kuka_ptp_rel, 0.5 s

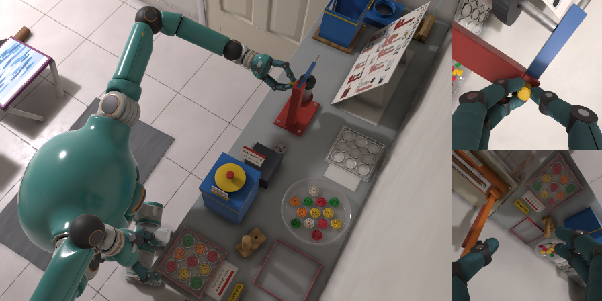R joints 39 129 48 125 -46 95 130, 297 -227 384, 43 -1 -90, -39 90 -19, 70, tips 0 -44 146, 12 43 146, -12 43 146. L joints 132 112 -127 100 55 25 -107, 615 434 260, 90 -44 -5, 26 44 86, 5, tips 0 12 144, 12 -11 146, -12 -9 146. Torso joints 396. Base. Camera 530 -414 1440, -8 43 -90, 99 13 -2

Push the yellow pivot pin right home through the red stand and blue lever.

R: PTP_REL {A1 -0.26, A2 0.00, A3 -0.16, A4 -0.12, A5 -0.22, A6 -0.15, A7 -0.23}
R: GRIP(70.3)
L: PTP_REL {A1 -0.40, A2 -1.96, A3 -0.07, A4 -1.10, A5 2.54, A6 0.24, A7 -1.59}
L: GRIP(0.0)
L: SET_thumb({thumb_x 0.0, thumb_y -1.0, thumb_z -1.2})
L: SET_index({index_x 0.0, index_y -0.8, index_z 1.7})
L: SET_middle({middle_x 0.0, middle_y -1.5, middle_z 1.6})
SET_base({forward -0.3, left 0.0, turn_left 0.05})
